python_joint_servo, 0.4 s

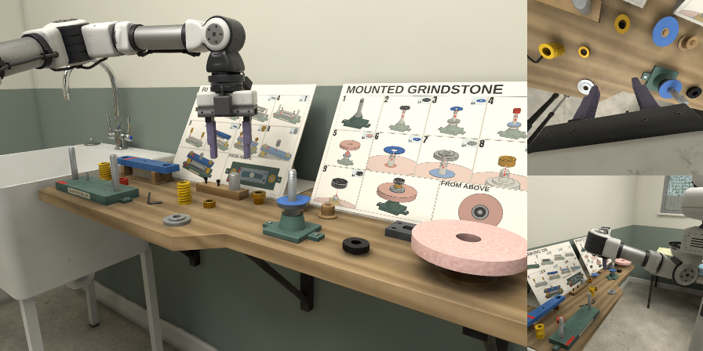R joints -38 105 90 101 76 87 75, 735 -120 137, 1 -1 -100, 68 -74 1, 58. Torso joints 635. Base. Camera 303 -778 277, 60 77 -23, 78 -62 -2
arm.servo_j([-0.661, 1.825, 1.563, 1.760, 1.327, 1.518, 1.303])
arm.gripper.move(0.058)
torso.move(0.635)
base.move(0.000, 0.000, 0.000)

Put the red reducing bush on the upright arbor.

arm.servo_j([-0.925, 1.821, 1.558, 1.895, 1.338, 1.499, 1.446])
arm.gripper.move(0.048)
